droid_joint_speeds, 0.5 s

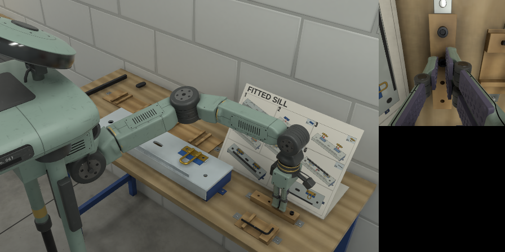R joints 7 103 91 75 77 92 0, 652 -428 44, 0 0 -100, -99 -13 0, 10. Torso joints 618. Base. Camera -156 -898 976, 54 60 -59, 75 -67 1

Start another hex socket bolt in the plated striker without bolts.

[-0.27, 0.19, -0.12, 0.36, -0.03, -0.08, -0.61, 1.00, 0.000, 0.000, 0.000, 0.000]
